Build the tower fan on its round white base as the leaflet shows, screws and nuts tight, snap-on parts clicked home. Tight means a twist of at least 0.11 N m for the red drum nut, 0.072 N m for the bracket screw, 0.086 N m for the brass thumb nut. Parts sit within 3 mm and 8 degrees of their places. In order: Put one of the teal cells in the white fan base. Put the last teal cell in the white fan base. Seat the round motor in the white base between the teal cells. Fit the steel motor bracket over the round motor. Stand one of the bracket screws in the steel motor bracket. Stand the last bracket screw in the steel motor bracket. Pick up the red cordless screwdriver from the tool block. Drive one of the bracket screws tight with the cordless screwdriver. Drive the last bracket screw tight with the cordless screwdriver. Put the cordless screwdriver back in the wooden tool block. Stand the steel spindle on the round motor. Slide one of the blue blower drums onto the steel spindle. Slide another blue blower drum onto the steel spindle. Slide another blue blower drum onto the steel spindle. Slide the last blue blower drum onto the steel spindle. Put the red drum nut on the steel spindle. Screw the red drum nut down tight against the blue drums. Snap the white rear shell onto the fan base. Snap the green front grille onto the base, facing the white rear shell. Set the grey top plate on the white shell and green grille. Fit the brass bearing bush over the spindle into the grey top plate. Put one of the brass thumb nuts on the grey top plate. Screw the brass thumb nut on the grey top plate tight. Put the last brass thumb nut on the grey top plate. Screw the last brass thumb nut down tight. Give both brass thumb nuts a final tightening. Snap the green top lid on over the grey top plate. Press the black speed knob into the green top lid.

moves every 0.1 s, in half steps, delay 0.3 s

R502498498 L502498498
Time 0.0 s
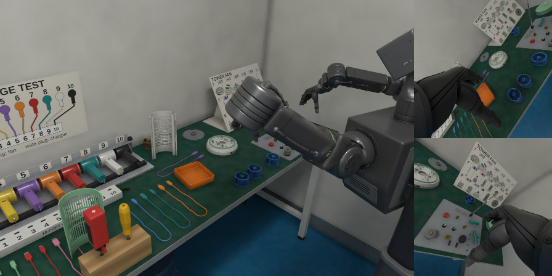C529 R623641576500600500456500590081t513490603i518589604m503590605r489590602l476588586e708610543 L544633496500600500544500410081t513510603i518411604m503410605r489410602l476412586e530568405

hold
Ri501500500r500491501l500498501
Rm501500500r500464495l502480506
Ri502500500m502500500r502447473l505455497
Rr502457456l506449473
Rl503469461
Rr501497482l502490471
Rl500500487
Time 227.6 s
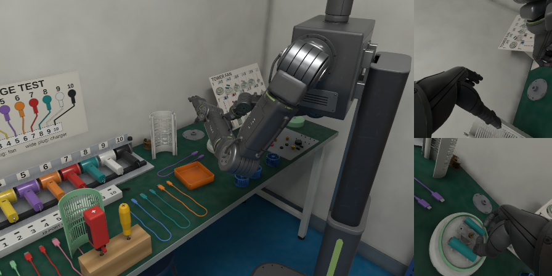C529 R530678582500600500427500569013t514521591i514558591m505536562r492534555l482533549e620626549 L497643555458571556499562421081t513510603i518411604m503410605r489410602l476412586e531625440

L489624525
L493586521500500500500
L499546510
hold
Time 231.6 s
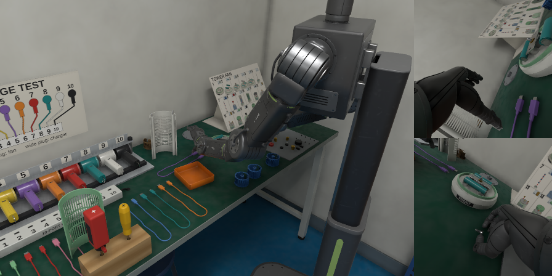C529 R563698575483597482425499567010t515524591i515555592m505537562r492534556l482533550e650619546 L495677559458571556499562421081t513510603i518411604m503410605r489410602l476412586e538623457

R502502500
R502504498
R500504498
R500504498
R500504498
R500506498
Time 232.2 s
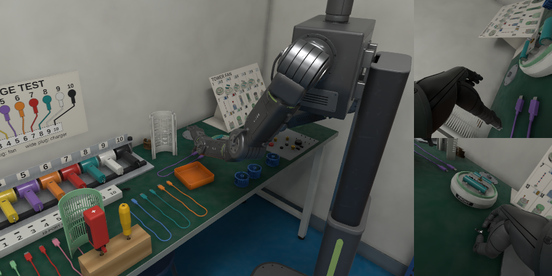C529 R563698575483597482426499567010t515524591i515555592m505537562r492534556l482533550e650619546 L495677560458571556499562421081t513510603i518411604m503410605r489410602l476412586e538623457

R500498498
hold
hold
Ri499501500
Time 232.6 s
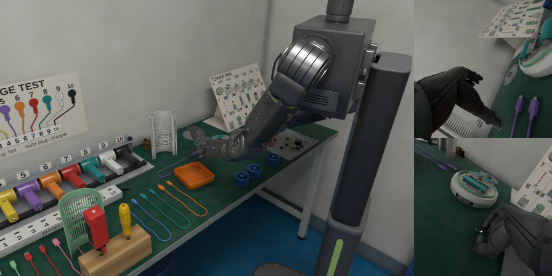C529 R563699575483597483426499567010t515524590i515555591m505537562r492534556l482533550e649619546 L495677559458571556499562421081t513510603i518411604m503410605r489410602l476412586e538622457

Rt499500501
hold
Rt500503500i501497500
Rt500505500i501495500
R500500498t500504500
Ri500495500
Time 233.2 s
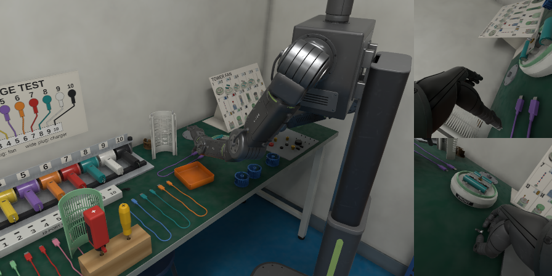C529 R563699575483597482426499567010t514524591i514556592m505537562r492534556l482533550e649619546 L495677559458571556499562421081t513510603i518411604m503410605r489410602l476412586e538623457

Rt500501500i500495500
Rt500501500i500495500
Rt500502500i501495500
R500500498t500499500i500499500
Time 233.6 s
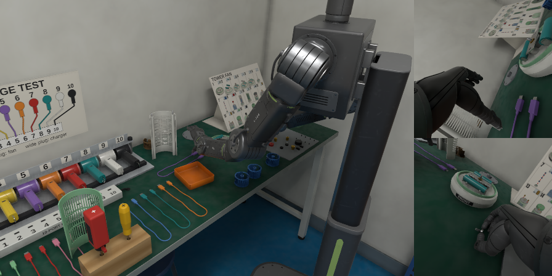C529 R563699575483597482426500567003t515528591i515551592m505537562r492534556l482533550e649619546 L495677560458571556499562421081t513510603i518411604m503410605r489410602l476412586e538623457

Rt500502499i500497498m500500499r500500498l500500499
Rt500503498i500497497m500500497l500500498
Rt501504498i501496498r500500497l501500498
R500500498m500500497l501500498
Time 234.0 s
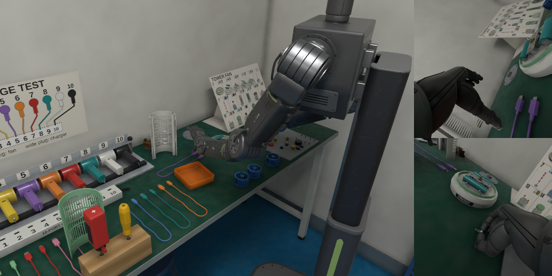C529 R563699575483597482426499567001t515528591i516547592m505537562r492534556l482533550e649619546 L495677559458571556499562421081t513510603i518411604m503410605r489410602l476412586e538623457

R500500498t500503499i500497499m500500497r500500498l501500498
R500502496t500502500i500498500r500500498
Rl500501499
Ri500498499r500501499
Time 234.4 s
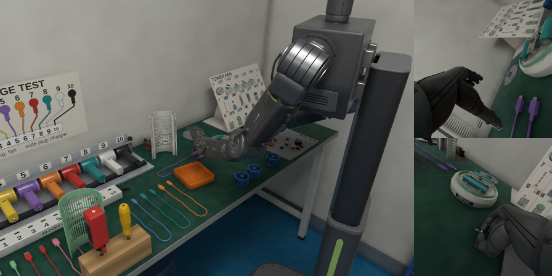C529 R563699575483597482426499567000t515529590i516546591m505537559r492534553l482533548e649619546 L495677560458571556499562421081t513510603i518411604m503410605r489410602l476412586e538623457

hold
R500500498
hold
Rt500503499i500497499m500500499r500501499l500500499
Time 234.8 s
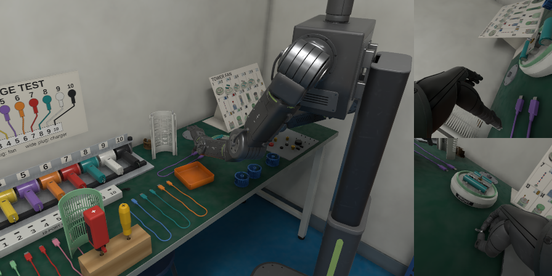C529 R563699575483597483426499567000t515529590i516546591m505537557r492534551l482534546e649619546 L495677559458571556499562421081t513510603i518411604m503410605r489410602l476412586e538623457

R500502498r500501498
Rm500500498
Rl500500499
R500500498
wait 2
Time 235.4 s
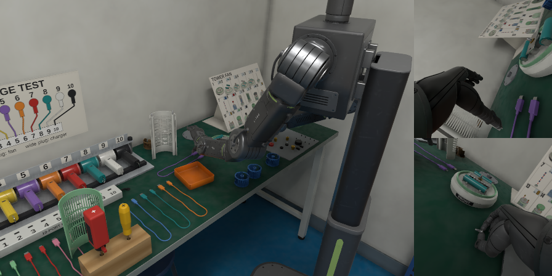C529 R563699575483597482426499567000t515529590i516546591m505537556r492535550l482534545e649619546 L495677559458571556499562421081t513510603i518411604m503410605r489410602l476412586e538623457

R502496498
R502490496
R500480496t501503499
R498466496t501502500m500500501
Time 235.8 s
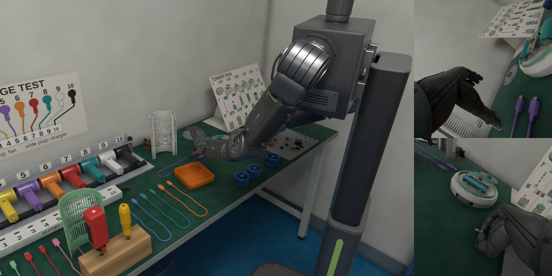C529 R563699575483597482426499567000t514529590i516546591m505537555r492535549l482534545e649619546 L495677560458571556499562421081t513510603i518411604m503410605r489410602l476412586e538623457

R496446498504496496500r500500501l500500501
R488428499511492493500i500498499
R474424497526482485500t500502499m500500501
R458432497539472476500
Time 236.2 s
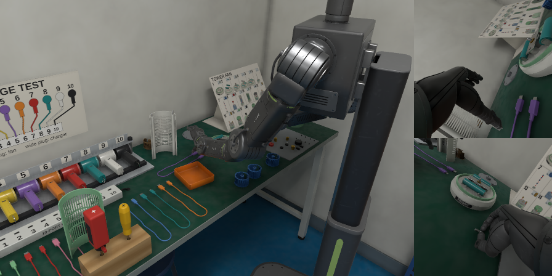C529 R563695575484597483426500567000t515529590i516546592m505537555r492535549l482534545e650618546 L495677560458571556499562421081t513510603i518411604m503410605r489410602l476412586e538623457

R446440496550466470500
R440446495554462466500
R438454495558462467500t500502499i500497499m500500501
R436462494560460469500r500499501
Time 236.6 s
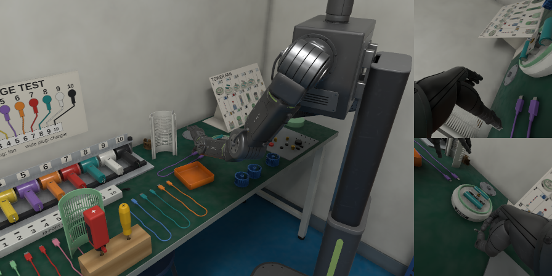C529 R559684575494600496419497558000t515529590i516546592m506537556r492535550l482534546e651618547 L495677559458571556499562421081t513510603i518411604m503410605r489410602l476412586e538623457

R436474496559462475500t500501501i500499501m500500506r500498505l501499505
R452484496544472483500t500504501i500499501r500499505
R472494497525484491500
Rt500504500l500500501
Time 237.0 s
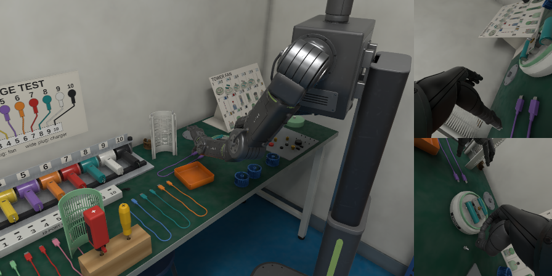C529 R549677576510595529408498538000t515531589i516543591m506536557r492535551l482534546e642621549 L495677560458571556499562421081t513510603i518411604m503410605r489410602l476412586e538623457

R498498498t500501499i501497498
Rt500502498i501496497m500500498r500500498l500500498
hold
R517514508492496501500t500501499i500499499
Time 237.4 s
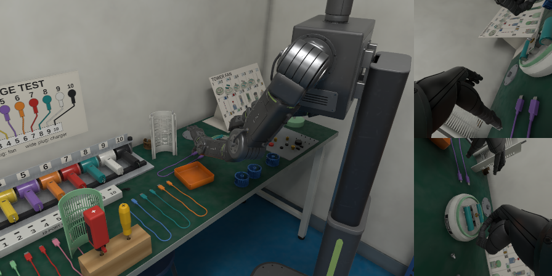C529 R545676576511589544404498529000t515534591i516543592m506536562r492534555l482533550e636623549 L495677560458571556499562421081t513510603i518411604m503410605r489410602l476412586e538623457

R542536523481492504500t500497500i499504500m499500500r500500501l500500501
R560554535471488505500t500494500i499509500m500500502
R568562540465488506500t500494500i499509500m500500502r500500502
R556562535465488506500
R535556524467490506500
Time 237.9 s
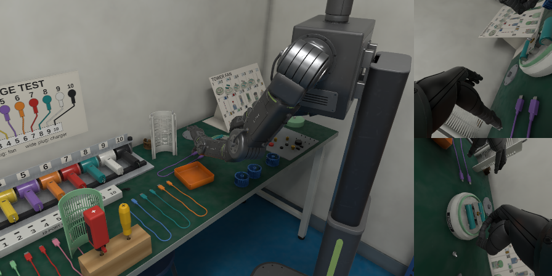C529 R547678578510591541404499527000t514533590i516544591m505536561r492534554l482533549e638622551 L495677559458571556499562421081t513510603i518411604m503410605r489410602l476412586e538623457

R519540512475492505500
R507522505
hold
hold
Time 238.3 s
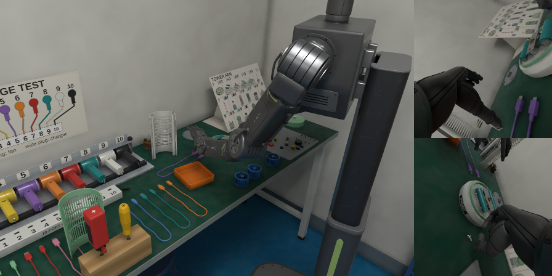C529 R556689583505597523402500520005t514527590i515552591m505536562r492534556l482533550e644615560 L495677560458571556499562421081t513510603i518411604m503410605r489410602l476412586e538623457

hold
hold
R499502494523500497500
R499504492543502491500
